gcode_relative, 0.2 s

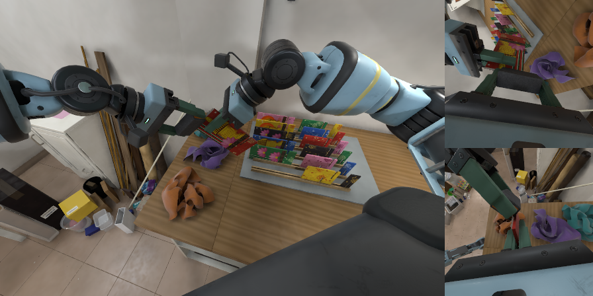R 512 -112 234, 27 61 -74, 91 -41 0, 3. L 526 -63 247, 12 -79 -60, 28 60 -75, 74. Base. Camera 191 -26 507, 64 -24 -73, -34 -94 0

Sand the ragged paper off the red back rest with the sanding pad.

T1 G91 G1 X0.0 Y0.0 Z0.0 A0.0 B0.0 C0.0 S0.0
T2 G91 G1 X-8.9 Y-21.7 Z26.0 A0.0 B0.0 C0.0 S64.2
